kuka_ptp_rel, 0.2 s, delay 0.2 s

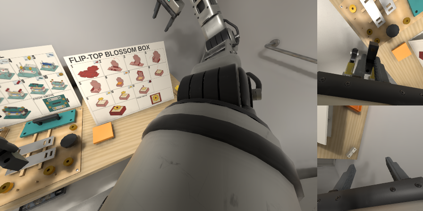R joints 150 95 -103 77 -108 97 -106, 349 -680 320, 54 -24 -81, 82 -8 57, 74. L joints 111 15 -96 95 110 -88 78, 401 0 197, 1 0 -100, 0 -100 0, 19. Torso joints 356. Base. Head -65 47. Camera 74 -72 424, 29 -62 -73, -90 -43 0

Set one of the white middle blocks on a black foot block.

R: PTP_REL {A1 -0.64, A2 1.07, A3 -0.19, A4 -3.03, A5 0.67, A6 -3.01, A7 4.51}
L: GRIP(0.2)
